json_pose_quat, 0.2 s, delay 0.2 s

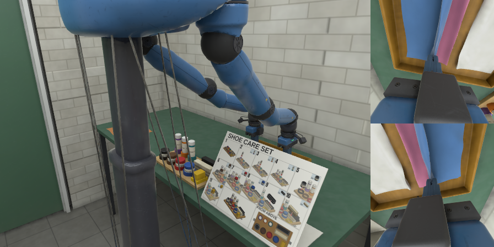R 654 -112 50, 8 -1 -100, 100 -2 8, 2. L 659 91 50, 8 0 -100, -100 1 -8, 2. Base. Camera -479 -771 680, 57 75 -33, 79 -62 -3
{"right": {"position": [0.654, -0.112, 0.050], "rotation": [0.030, 0.713, 0.700, 0.027], "gripper": 0.002}, "left": {"position": [0.659, 0.091, 0.050], "rotation": [0.029, -0.701, 0.712, -0.028], "gripper": 0.002}, "base": [0.000, 0.000, 0.000]}

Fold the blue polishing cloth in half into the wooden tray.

{"right": {"position": [0.643, -0.112, 0.037], "rotation": [0.018, 0.713, 0.700, 0.019], "gripper": 0.000}, "left": {"position": [0.648, 0.092, 0.039], "rotation": [0.018, -0.702, 0.712, -0.019], "gripper": 0.000}}
